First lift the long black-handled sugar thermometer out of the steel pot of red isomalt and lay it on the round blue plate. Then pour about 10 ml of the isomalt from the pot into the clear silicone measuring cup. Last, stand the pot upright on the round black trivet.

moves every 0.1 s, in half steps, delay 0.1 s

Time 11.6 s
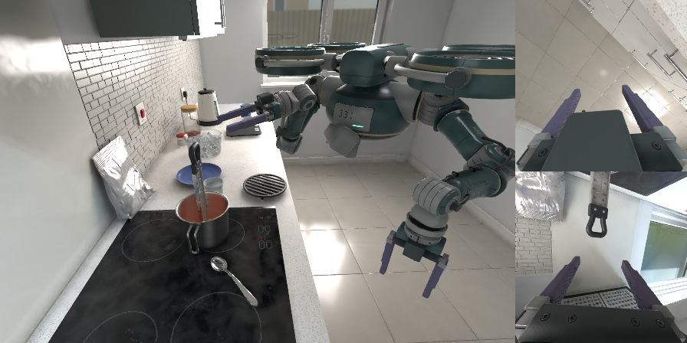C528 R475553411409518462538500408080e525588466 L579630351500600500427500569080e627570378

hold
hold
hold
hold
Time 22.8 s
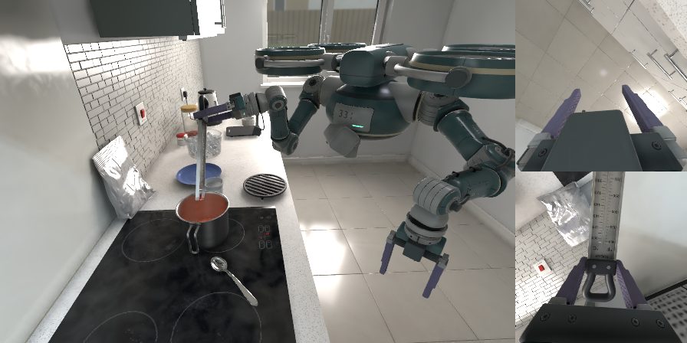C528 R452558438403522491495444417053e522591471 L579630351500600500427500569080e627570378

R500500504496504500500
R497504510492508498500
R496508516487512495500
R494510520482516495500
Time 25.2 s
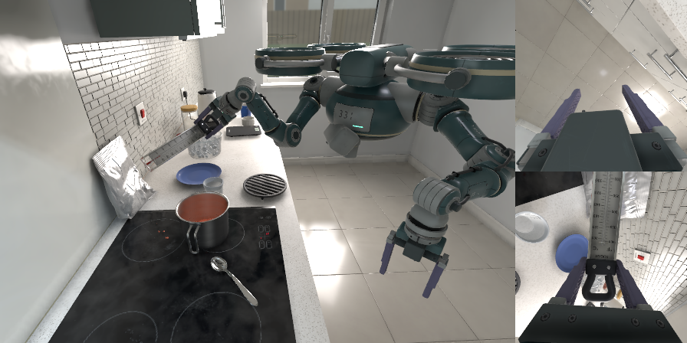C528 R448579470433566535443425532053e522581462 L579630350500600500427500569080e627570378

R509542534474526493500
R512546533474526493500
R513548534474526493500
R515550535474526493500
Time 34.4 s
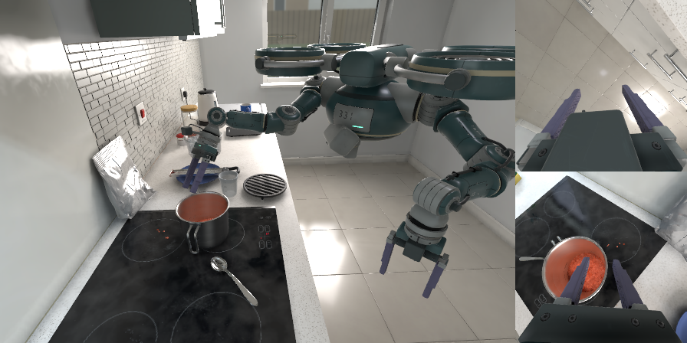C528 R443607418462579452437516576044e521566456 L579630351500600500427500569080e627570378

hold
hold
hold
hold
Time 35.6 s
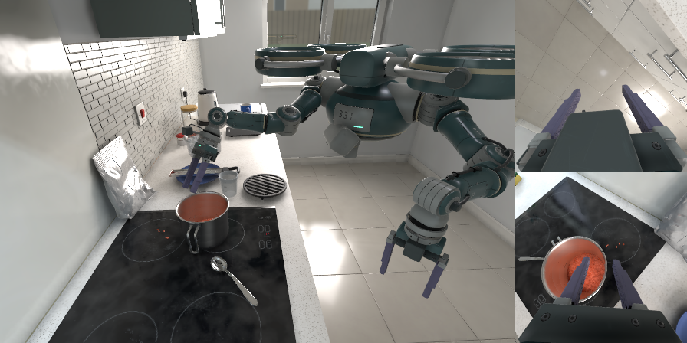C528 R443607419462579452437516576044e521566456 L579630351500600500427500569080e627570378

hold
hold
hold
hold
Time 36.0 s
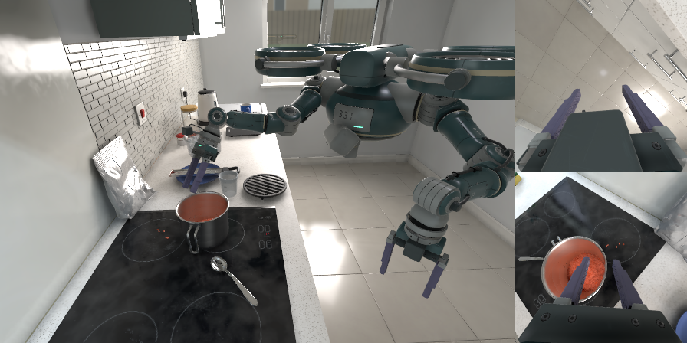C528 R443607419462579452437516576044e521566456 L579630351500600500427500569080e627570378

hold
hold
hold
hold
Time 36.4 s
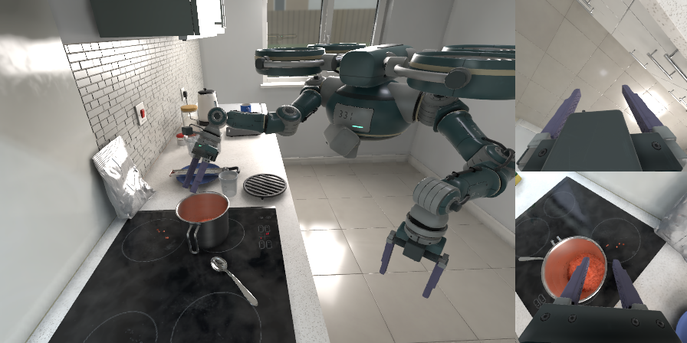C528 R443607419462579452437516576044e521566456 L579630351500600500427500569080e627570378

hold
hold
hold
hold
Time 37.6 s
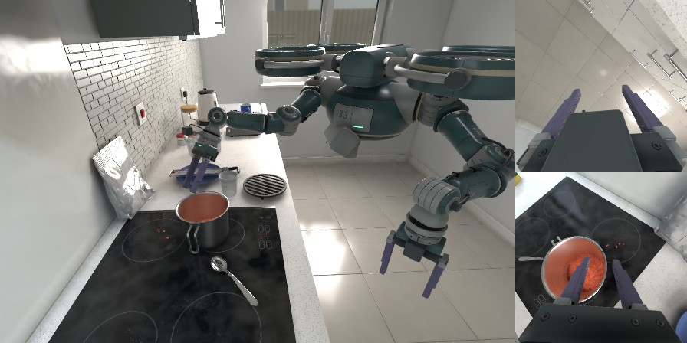C528 R443607419462579452437516576044e521566456 L579630351500600500427500569080e627570378

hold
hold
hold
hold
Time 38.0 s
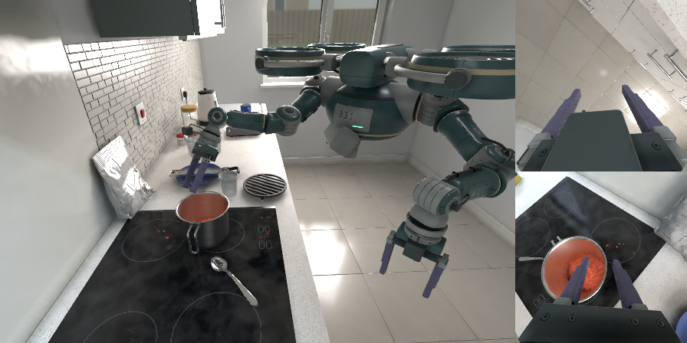C528 R443607419462579452437516576044e521566456 L579630351500600500427500569080e627570378

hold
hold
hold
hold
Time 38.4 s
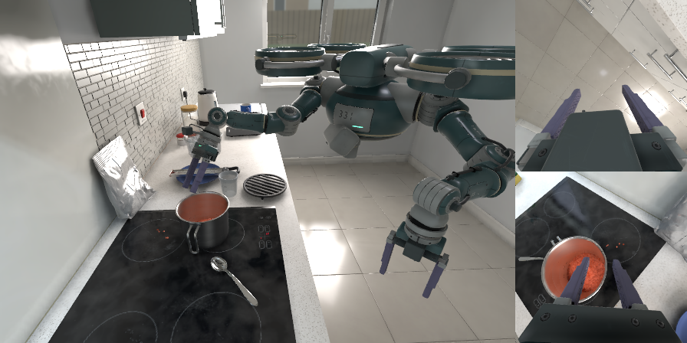C528 R443607419462579452437516576044e521566456 L579630351500600500427500569080e627570378

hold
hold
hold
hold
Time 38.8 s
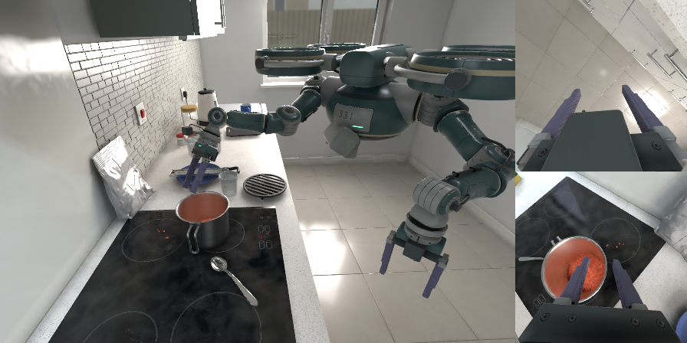C528 R443607419462579452437516576044e521566456 L579630351500600500427500569080e627570378

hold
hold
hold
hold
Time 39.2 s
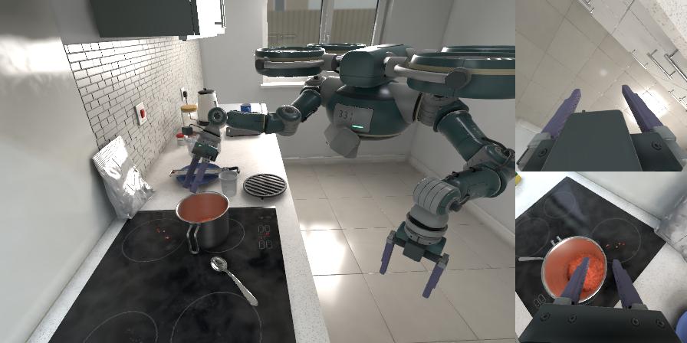C528 R443607419462579452437516576044e521566456 L579630351500600500427500569080e627570378

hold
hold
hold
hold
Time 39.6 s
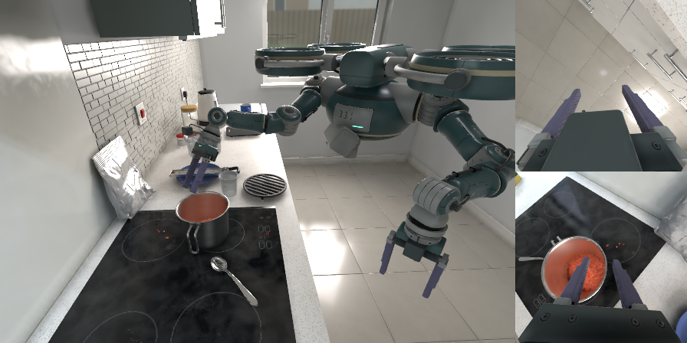C528 R443607419462579452437516576044e521566456 L579630351500600500427500569080e627570378

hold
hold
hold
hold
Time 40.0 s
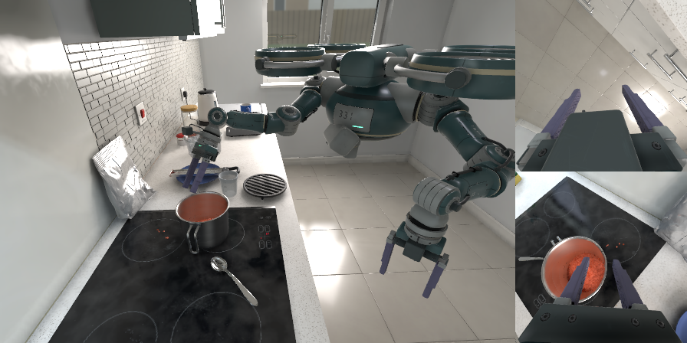C528 R443607419462579452437516576044e521566456 L579630351500600500427500569080e627570378

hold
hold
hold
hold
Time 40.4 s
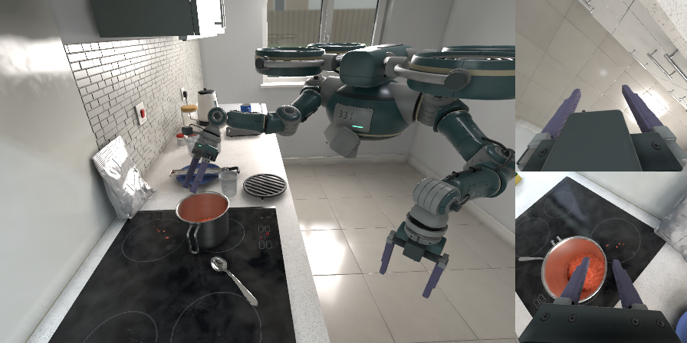C528 R443607419462579452437516576044e521566456 L579630351500600500427500569080e627570378

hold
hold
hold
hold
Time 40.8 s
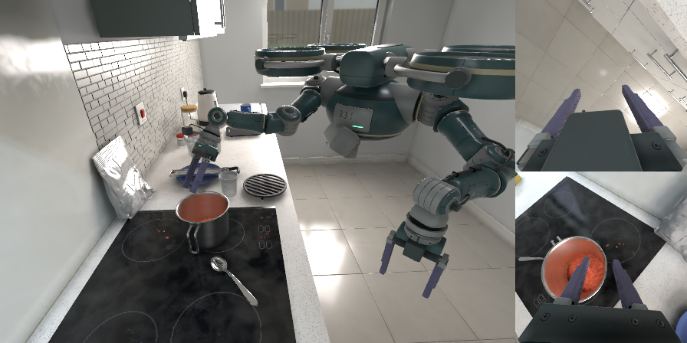C528 R443607419462579452437516576044e521566456 L579630351500600500427500569080e627570378

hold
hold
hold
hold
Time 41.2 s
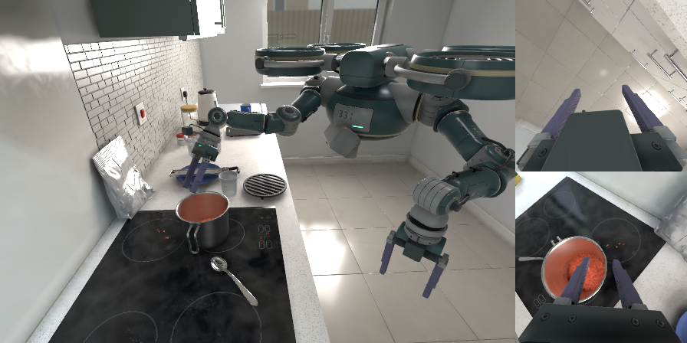C528 R443607419462579452437516576044e521566456 L579630351500600500427500569080e627570378

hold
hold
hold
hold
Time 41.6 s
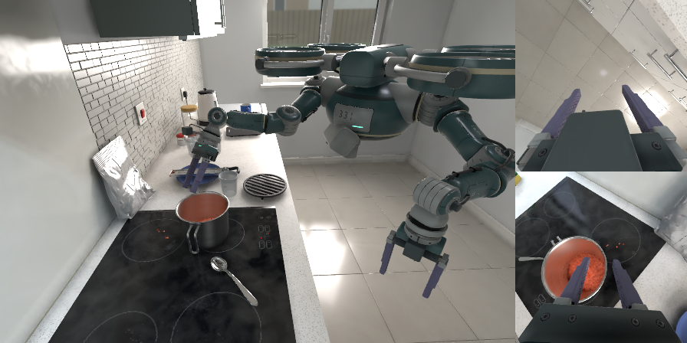C528 R443607419462579452437516576044e521566456 L579630351500600500427500569080e627570378

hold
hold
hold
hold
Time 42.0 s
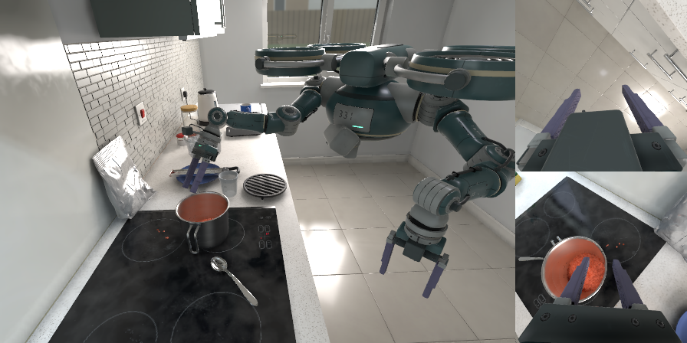C528 R443607419462579452437516576044e521566456 L579630351500600500427500569080e627570378

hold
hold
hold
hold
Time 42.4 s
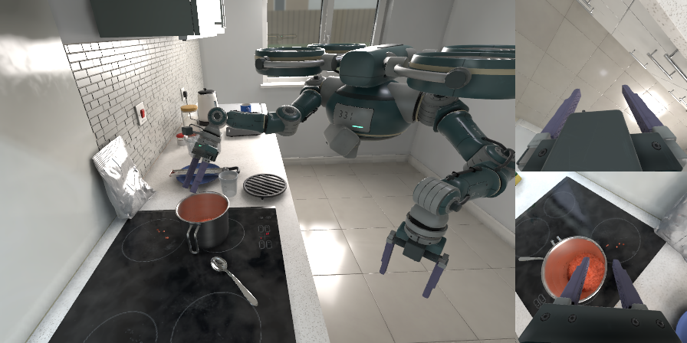C528 R443607419462579452437516576044e521566456 L579630351500600500427500569080e627570378

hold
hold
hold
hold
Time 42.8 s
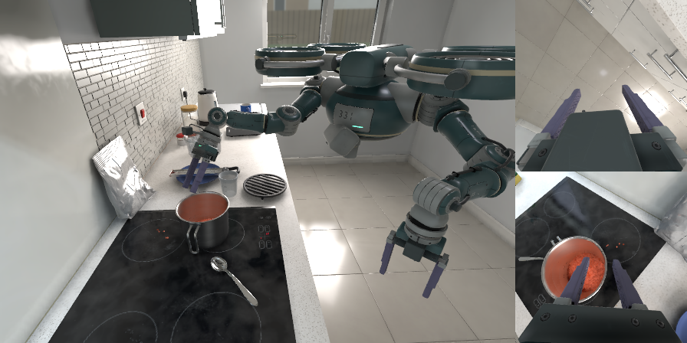C528 R443607419462579452437516576044e521566456 L579630351500600500427500569080e627570378

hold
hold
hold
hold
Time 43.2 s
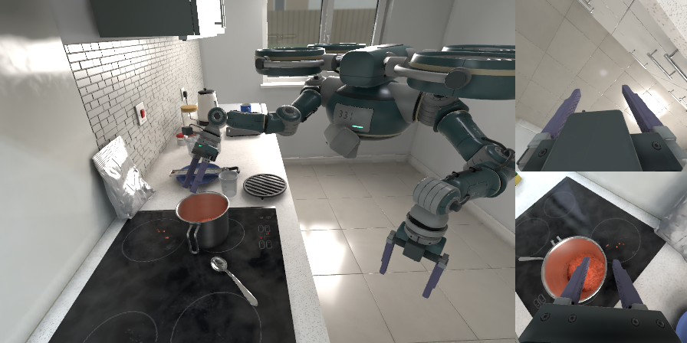C528 R443607419462579452437516576044e521566456 L579630351500600500427500569080e627570378

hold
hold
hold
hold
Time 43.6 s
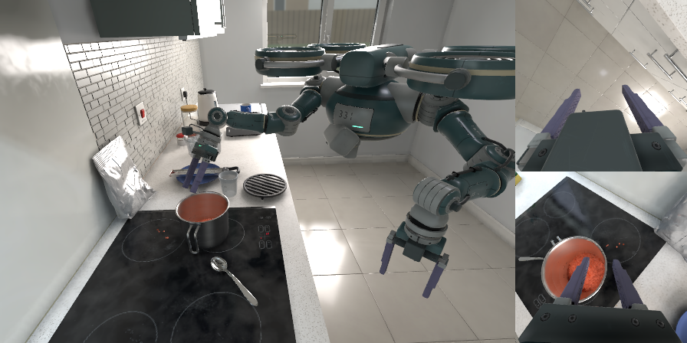C528 R443607419462579452437516576044e521566456 L579630351500600500427500569080e627570378

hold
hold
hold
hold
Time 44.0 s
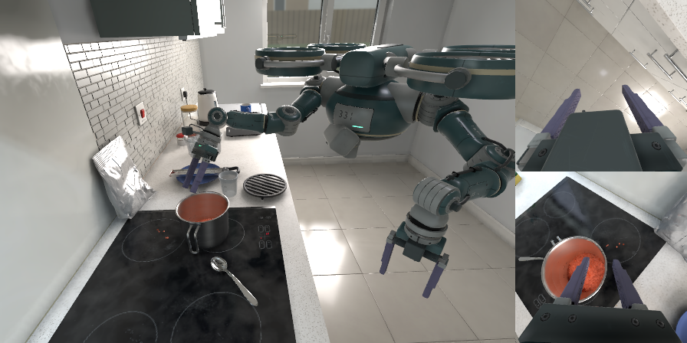C528 R443607419462579452437516576044e521566456 L579630351500600500427500569080e627570378

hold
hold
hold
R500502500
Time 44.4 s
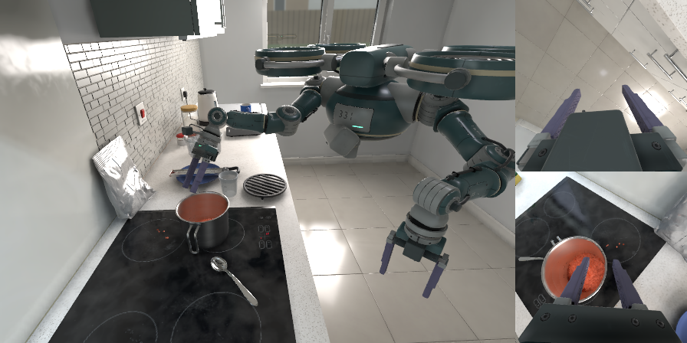C528 R443607419462579452437516576044e521566456 L579630351500600500427500569080e627570378

R498512499
R495524497
R493534496
R493538496
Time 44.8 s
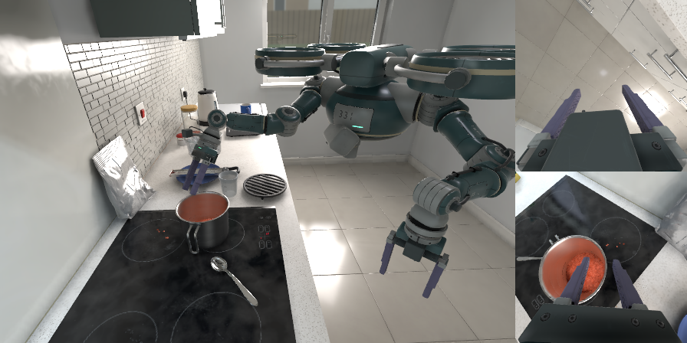C528 R442611418462579452437516576044e520567457 L579630351500600500427500569080e627570378

R493538496
R496538495
R496536495
R496536495
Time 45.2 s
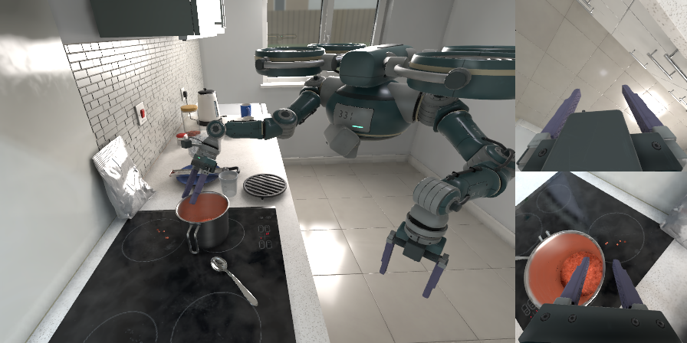C528 R441618417462579452437516576044e518570459 L579630351500600500427500569080e627570378

R496530495
R497524496
hold
hold
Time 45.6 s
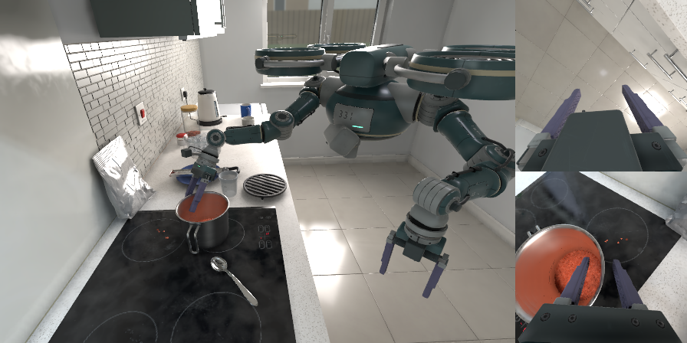C528 R441624416462579452437516576044e517572461 L579630351500600500427500569080e627570378

R499500502
hold
hold
R500500500
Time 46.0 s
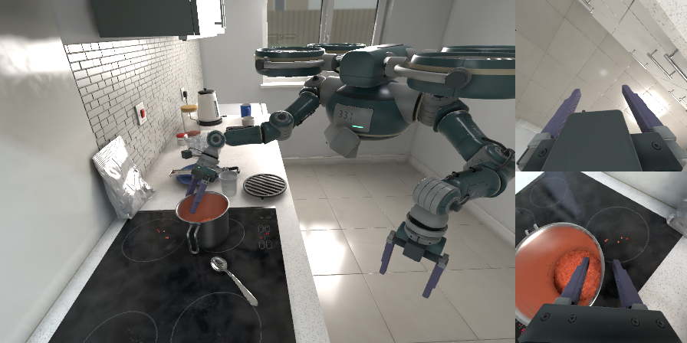C528 R441625416462579452437516576044e517572461 L579630351500600500427500569080e627570378

hold
hold
R500500500500500500460
R500500500500500500460
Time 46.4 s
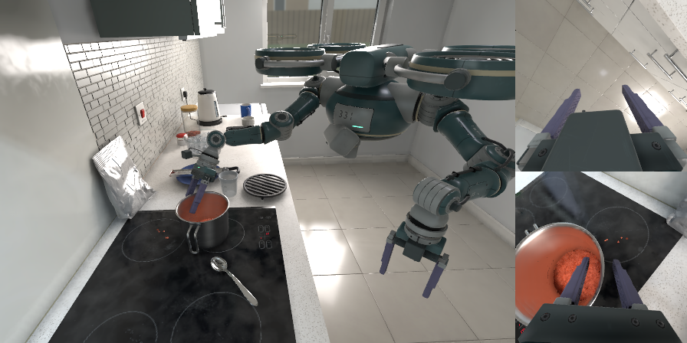C528 R441625416462579452437516576044e517572461 L579630351500600500427500569080e627570378

R500500500500500500460
hold
R500500500500500500465
hold
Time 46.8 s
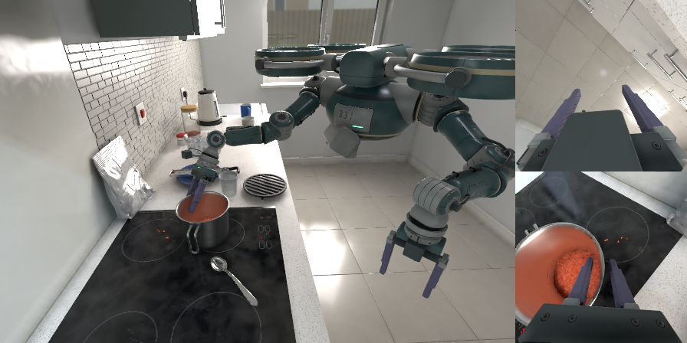C528 R441625416462579452437516576026e517572461 L579630351500600500427500569080e627570378

hold
hold
hold
hold
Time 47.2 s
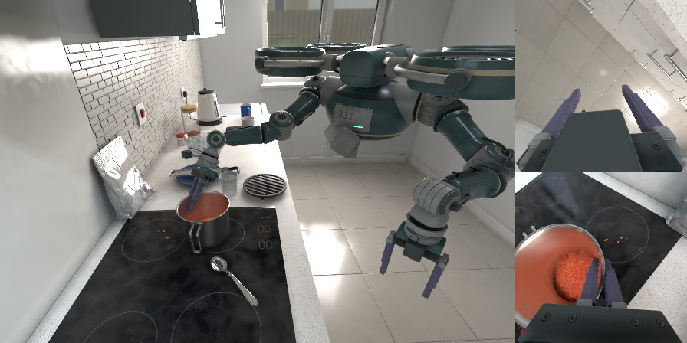C528 R441625416461579452437515576010e517572461 L579630351500600500427500569080e627570378

hold
hold
hold
R500500500 L500498500
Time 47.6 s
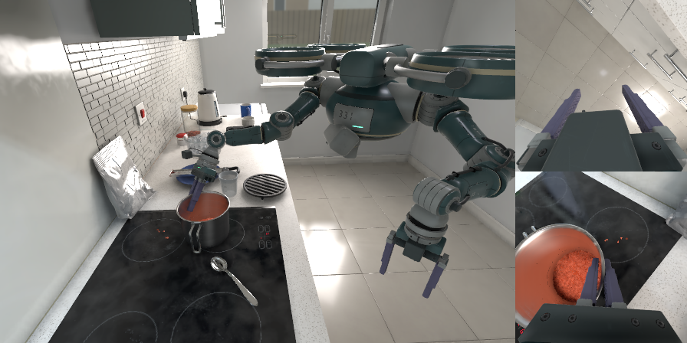C528 R441625416461579452437515576009e517572461 L579630351500600500427500569080e627570378

R500492500e496490503 L500490500e500490500
R500476500e496474503 L500476500e500474500
R499456497e497458501 L500462500e500460500
R497442496e498450499 L498450499e501452498
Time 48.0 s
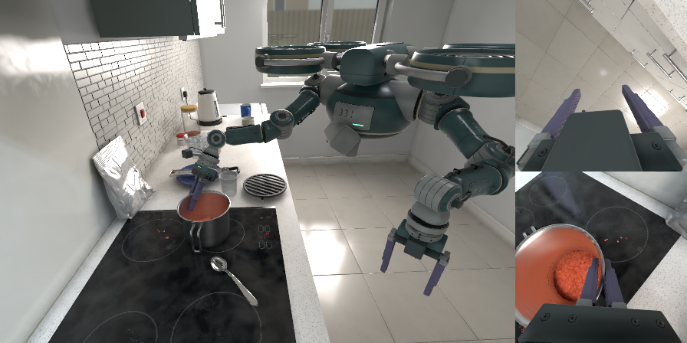C528 R441622417461579453437515576010e517567461 L579626351500600500427500569080e627565378

R499438497e499448497 L498444499e501450498
R500440500e499452497 L498450499e500456500
R500444500e501452498 L498452499e500456500
R500452500e497454501 L500458500e500456500
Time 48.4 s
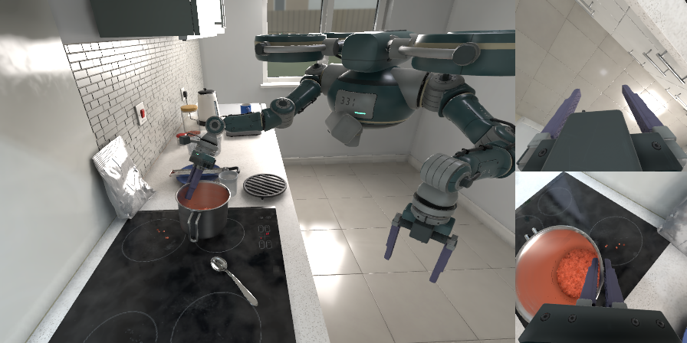C528 R441610417461579453437514576010e517557460 L579615351500600500427500569080e627556378

R498456499496500495500e496454503 L500460500e500456500
R498464499e496462503 L498468499e499462502
R499476497e498474504 L498480499e499474502
Re499486506 Le499488502
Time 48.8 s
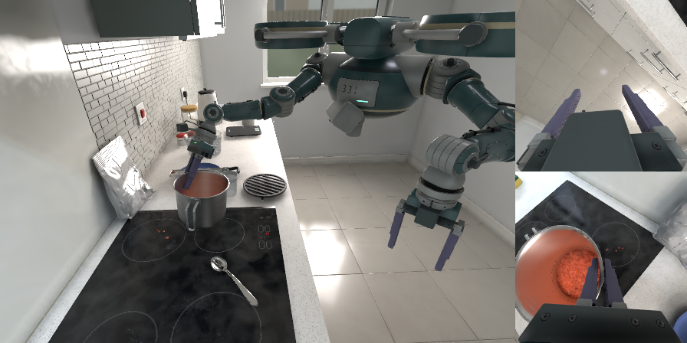C528 R441603417462579452437516576010e517551461 L579608351500600500427500569080e627549378

R500496500
hold
hold
hold
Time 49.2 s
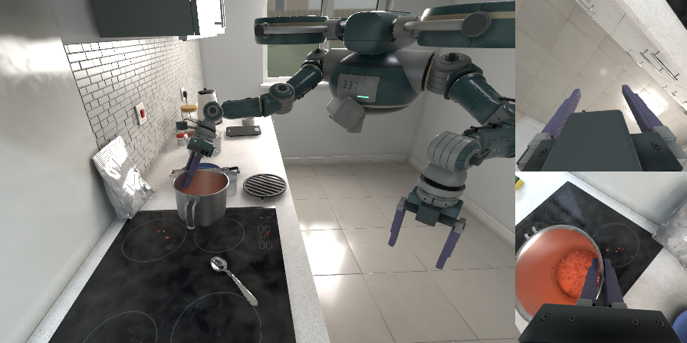C528 R441603417462579452437516576010e516549461 L579607351500600500427500569080e627548378

hold
hold
hold
hold
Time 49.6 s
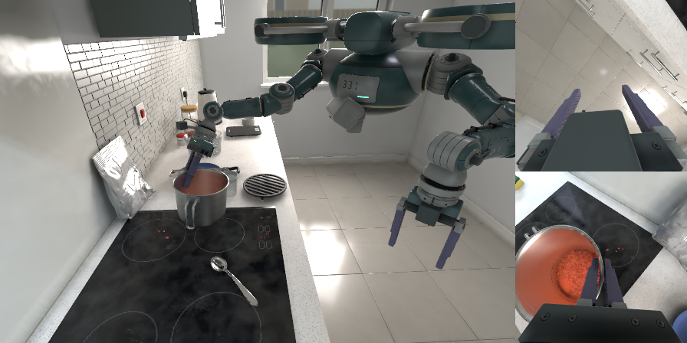C528 R441603417462579452437516576010e516549461 L579607351500600500427500569080e627547378

hold
hold
hold
hold
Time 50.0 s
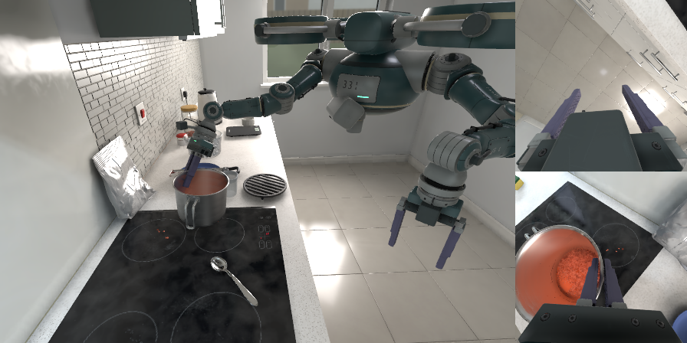C528 R441603416462579452437516576010e516549461 L579607351500600500427500569080e627547378

hold
hold
hold
hold
